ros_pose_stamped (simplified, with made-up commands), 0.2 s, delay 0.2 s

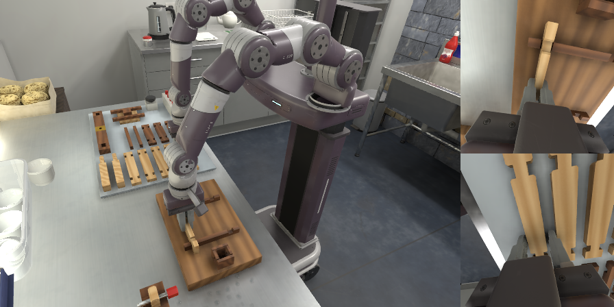R 380 -174 22, 0 0 -100, 100 -9 0, 42. L 529 201 50, 0 0 -100, -100 10 0, 11. Base. Camera 714 712 673, -43 -69 -58, -86 50 4
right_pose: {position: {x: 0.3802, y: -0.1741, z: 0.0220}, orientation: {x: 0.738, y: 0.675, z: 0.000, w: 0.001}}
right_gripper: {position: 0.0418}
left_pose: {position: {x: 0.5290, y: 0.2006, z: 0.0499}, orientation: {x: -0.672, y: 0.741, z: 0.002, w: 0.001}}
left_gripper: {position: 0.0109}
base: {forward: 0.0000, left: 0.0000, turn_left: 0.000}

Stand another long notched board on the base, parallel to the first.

right_pose: {position: {x: 0.3803, y: -0.1739, z: 0.0204}, orientation: {x: 0.738, y: 0.675, z: -0.002, w: 0.002}}
right_gripper: {position: 0.0211}
left_pose: {position: {x: 0.5291, y: 0.2008, z: 0.0499}, orientation: {x: -0.672, y: 0.741, z: 0.001, w: 0.000}}
left_gripper: {position: 0.0000}
base: {forward: 0.0000, left: -0.0001, turn_left: 0.000}
